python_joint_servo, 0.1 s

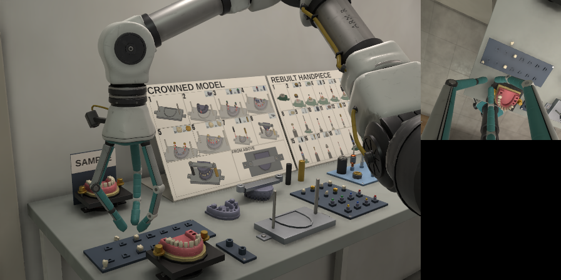R joints -3 134 2 109 -51 66 -8, 474 -345 90, 0 1 -100, -91 -42 0, 20, tips 0 -16 200, 14 8 200, -14 8 200. Torso joints 213. Base. Camera 390 366 417, -6 -97 -25, -100 6 1
arm.servo_j([-0.052, 2.333, 0.042, 1.910, -0.894, 1.144, -0.142])
arm.gripper.move(0.020)
arm.move_thumb(0.000, -0.016, 0.200)
arm.move_index(0.014, 0.008, 0.200)
arm.move_middle(-0.014, 0.008, 0.200)
torso.move(0.213)
base.move(0.000, 0.000, 0.000)

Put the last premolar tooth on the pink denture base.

arm.servo_j([-0.125, 2.375, 0.072, 1.843, -0.853, 1.127, 0.389])
arm.move_thumb(0.000, -0.016, 0.199)
arm.move_index(0.014, 0.009, 0.200)
